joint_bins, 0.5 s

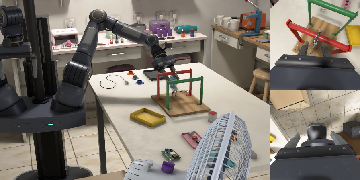R joints -41 34 -2 59 -15 99 38, 445 12 1078, 0 0 -100, 0 -100 0, 110. L joints -11 -43 -80 100 -13 38 -57, 102 672 903, 61 36 -71, 51 -86 0, 46. Torso joints 394. Camera 1861 317 1525, -93 9 -35, 11 99 -3

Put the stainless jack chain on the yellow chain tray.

128 128 128 128 128 128 128 255 120 129 122 127 127 124 129 1 128
